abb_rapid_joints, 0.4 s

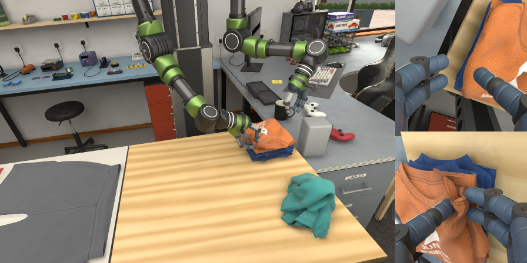R joints -30 16 45 87 -60 66, 437 173 84, -4 55 -83, 6 -83 -55, 9, tips 0 -14 145, 12 13 146, -12 12 146. L joints 44 -8 100 41 -107 75, 348 374 157, 2 -5 -100, 37 -93 5, 26, tips 0 22 146, 12 -21 147, -12 -21 146. Torso joints 836. Base. Camera 1134 -121 632, -83 9 -55, 15 99 -7
T_ROB_R: MoveAbsJ [-29.9,16.4,45.0,86.9,-59.8,65.9], vmax, fine, tool0;
T_ROB_R: g_MoveTo 9.0;
T_ROB_R: Set_thumb [0.0,-13.7,144.8];
T_ROB_R: Set_index [11.5,12.5,146.1];
T_ROB_R: Set_middle [-11.5,12.2,146.1];
T_ROB_L: MoveAbsJ [44.1,-8.0,100.3,41.2,-106.9,74.7], vmax, fine, tool0;
T_ROB_L: g_MoveTo 25.6;
T_ROB_L: Set_thumb [0.0,21.8,145.8];
T_ROB_L: Set_index [11.5,-20.9,146.6];
T_ROB_L: Set_middle [-11.5,-20.9,146.4];
Set_torso [836.1];
Set_base [0.0,0.0,0.0];

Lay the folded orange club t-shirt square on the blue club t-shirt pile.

T_ROB_R: MoveAbsJ [-29.1,14.5,49.2,85.3,-60.6,68.5], vmax, fine, tool0;
T_ROB_R: g_MoveTo 36.5;
T_ROB_R: Set_thumb [0.0,-27.2,145.5];
T_ROB_R: Set_index [11.5,26.1,146.5];
T_ROB_R: Set_middle [-11.5,25.7,146.5];
T_ROB_L: g_MoveTo 25.0;
T_ROB_L: Set_thumb [0.0,21.7,145.9];
T_ROB_L: Set_index [11.5,-21.3,146.6];
T_ROB_L: Set_middle [-11.5,-21.4,146.3];
Set_base [0.0,-0.1,0.0];
